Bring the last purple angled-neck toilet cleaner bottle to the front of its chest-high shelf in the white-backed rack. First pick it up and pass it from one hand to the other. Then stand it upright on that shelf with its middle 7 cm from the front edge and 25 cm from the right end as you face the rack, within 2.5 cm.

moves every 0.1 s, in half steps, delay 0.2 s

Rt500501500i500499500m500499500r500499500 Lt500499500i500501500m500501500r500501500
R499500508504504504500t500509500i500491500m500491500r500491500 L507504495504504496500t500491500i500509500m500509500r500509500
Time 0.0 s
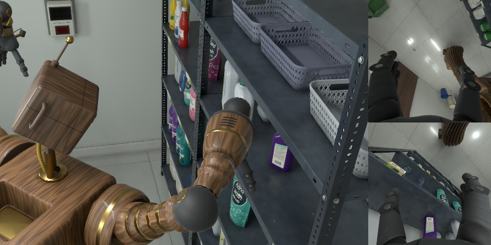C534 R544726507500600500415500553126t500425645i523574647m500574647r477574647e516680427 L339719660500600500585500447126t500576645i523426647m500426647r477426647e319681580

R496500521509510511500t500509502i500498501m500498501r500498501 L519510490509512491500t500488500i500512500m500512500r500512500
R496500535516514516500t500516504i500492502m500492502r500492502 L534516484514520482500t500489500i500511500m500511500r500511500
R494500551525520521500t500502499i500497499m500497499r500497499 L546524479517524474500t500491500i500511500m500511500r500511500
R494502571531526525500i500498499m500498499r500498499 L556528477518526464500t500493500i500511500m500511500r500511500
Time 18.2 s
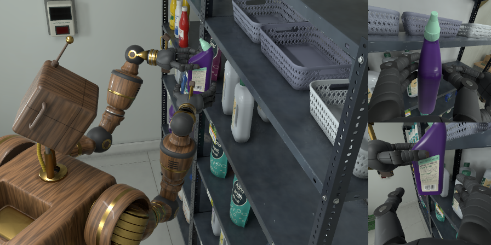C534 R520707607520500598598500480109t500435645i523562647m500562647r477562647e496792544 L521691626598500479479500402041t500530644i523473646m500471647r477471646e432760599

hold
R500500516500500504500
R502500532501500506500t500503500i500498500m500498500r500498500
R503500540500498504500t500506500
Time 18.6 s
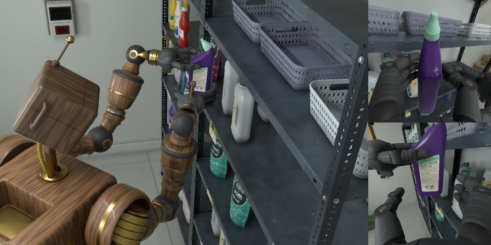C534 R521707608520500598598500480109t500435645i523562647m500562647r477562647e496792544 L522691627598500479479500402041t500530644i523473646m500471647r477471646e432759599

R505500544500498504500t500504500
R507498541t500504500i500496500m500496500r500496500 L500498500
R506498534m500496500r500496500
R503498524i500496500m500496500r500496500
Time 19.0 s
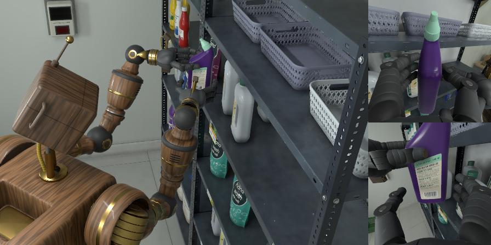C534 R522708618519501598598504481103t500440645i523561647m500560647r477560647e494790546 L521691626598500479479500402041t500530644i523473646m500471647r477471646e432760599

R502498518t500502500i500496500m500496500r500496500
R499498508i500496500r500496500
Rt500501500i500499500m500499500r500499500
Rt500508500i500496500m500495500r500496500
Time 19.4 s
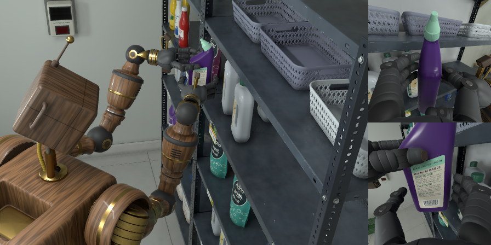C534 R523708623519501598598504481096t500442646i523556647m500556647r477556647e493789547 L521691627598500479479500402041t500530644i523473646m500471647r477471646e432760599

Rt500504500i500496500r500496500 Lm500512497r500511498
hold
Rt500502500i500496500m500495500r500495500
Ri500496500r500495500
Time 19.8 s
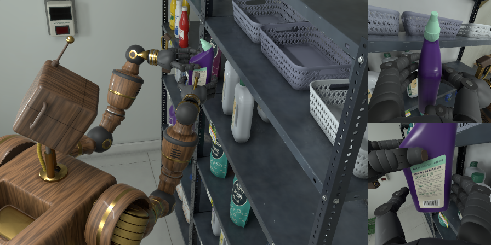C534 R523708623519501598598504481088t500446646i523552647m500551647r477552647e493789547 L521691627598500479479500402041t500530644i523473646m500471647r477471646e432759599

Rt500503499i500495500m500500499
Rt500504499i500495500m500501500r500501500
R498496496i500501500r500501500
Rt500505500i500497500m500496500r500496500
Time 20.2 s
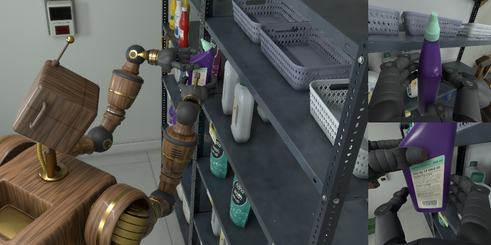C534 R524708623520501598598504480084t500448645i523549647m500549646r477549647e493789547 L522691626598500478478500402041t500530644i523473646m500471647r477471646e432759599

R496498500t500513500i500492500m500491500r500491500
Rt500522499i500487500m500487500r500487500
Rt500522499i500487500m500488500r500487500 L498498498t500485496i500509498m500509498r500508499
Rt500523498i500485499m500486500r500486499 Lt500495499i500503500m500503500r500503500
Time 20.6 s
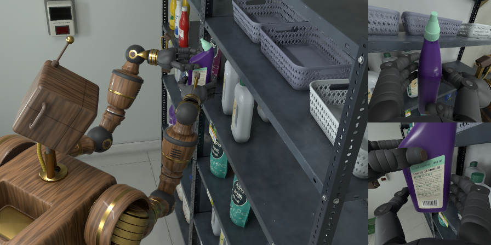C534 R523708623519501598598504481081t500450645i523548647m500548646r477548647e493789547 L521691627598500479479500402041t500530644i523473646m500471647r477471646e432759599

Lt500501500i500499500m500499500r500499500
Lt500502500i500498500m500498500r500498500
R500498496i500487499 L502498496500500500500t500503500i500497500m500497500r500497500
Lt500504500i500496500m500496500r500496500
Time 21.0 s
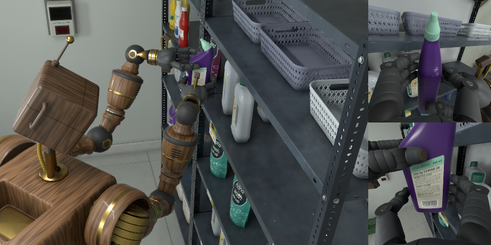C534 R523708623519501598598504481078t500451645i523546647m500547647r477546647e493789547 L521691627598500479479500402044t500531644i523472647m500470647r477469647e432760599

Lt500507500i500493500m500494500r500494500
Li500493500r500496500
R498494498 Lm500497500
Lr500499500
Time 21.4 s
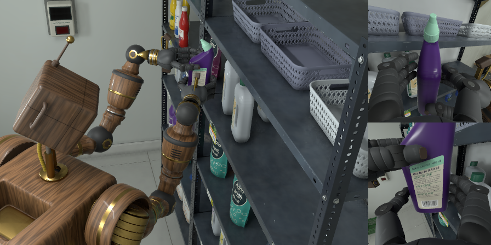C534 R523708623519501598598504481078t500451645i523546647m500546647r477546647e493789547 L522691627598500479479500402053t500536644i523467647m500465647r477465647e432759599

L496498498t500504501i500496500m500496500r500496500
L482496498t500508501i500492500m500492500r500492500
R497496492 L470496501
R506508481500506498500 L462498504
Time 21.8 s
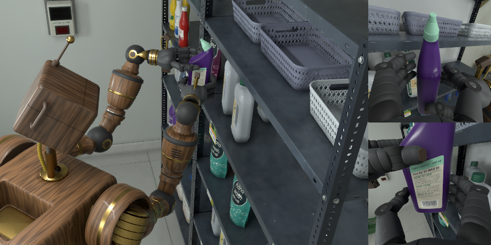C534 R523708624519501598598504481078t500451645i523546647m500546647r477546647e493789547 L521691627598500479479500402060t500540645i523462647m500462647r477462647e432760599

R517524470500512496500 L453498509
R525536457500518496500 L439494515502498500500
R530546442500522496500 L430490518504496500500
R532552432500524496500 L425482529506492499500
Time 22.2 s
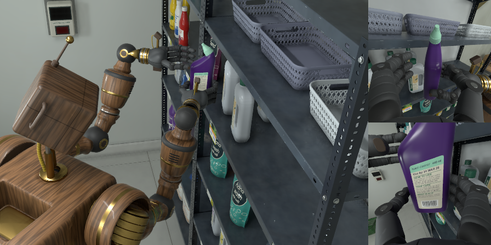C534 R526712619525501597597502475078t500451645i523546647m500546647r477546647e492792546 L511690629598500479479500402072t500546645i523456647m500456647r477456647e428762602

R536556427500526496500 L424476537510486499500
R540560427502528498500 L432476538510486499500
R544560426502530500500 L449480530508488499500
R546556426500532500500 L474488515
